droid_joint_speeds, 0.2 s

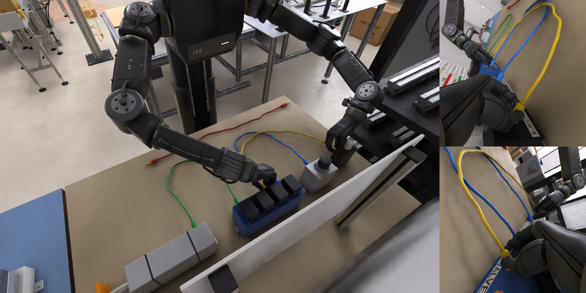R joints 67 34 -85 74 108 -45 -83, 588 -91 897, 34 8 -94, -16 99 3, 7, tips 17 31 104, 21 52 107, 5 49 106, -9 36 47, -19 35 43. L joints 57 42 -64 65 108 -62 -100, 596 218 896, 33 -9 -94, 17 99 -4, 7, tips 16 -31 103, 19 -52 106, 5 -50 105, -9 -36 47, -18 -35 43. Torso joints 782. Base. Camera 822 -366 1505, -57 30 -77, 51 86 -4

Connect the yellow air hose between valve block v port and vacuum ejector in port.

[0.02, 0.03, -0.01, 0.06, -0.02, 0.01, 0.05, 1.00, -0.005, -0.041, 0.049, 0.010, 0.034, 0.026, 0.001, 0.025, 0.022, 0.000, 0.000, 0.000, 0.000, 0.000, 0.000, 0.00, 0.03, 0.00, 0.04, 0.00, 0.00, 0.02, 1.00, -0.009, 0.039, 0.053, 0.004, -0.027, 0.022, 0.002, -0.021, 0.020, 0.000, 0.000, 0.000, 0.000, 0.000, 0.000, 0.000, 0.000, 0.000, 0.00]
